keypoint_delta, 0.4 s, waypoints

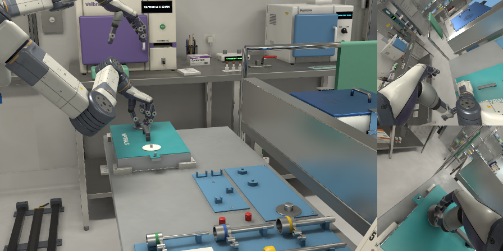R -168 455 1551, 3 100 -4, 92 -1 39, 13, tips 15 31 124, 23 58 125, 6 61 125, -10 42 56, -22 42 51. L -206 167 1549, 0 100 0, -88 0 -47, 96, tips 15 12 123, 21 -106 124, 4 -106 125, -13 -107 122, -28 -104 102. Base. Camera 526, 0 29 96, 100 1 0

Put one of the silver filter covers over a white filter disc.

R501495500510499502487500492t502516495i499493497m500493497r500500500l501499501 L503501502500500500500501500
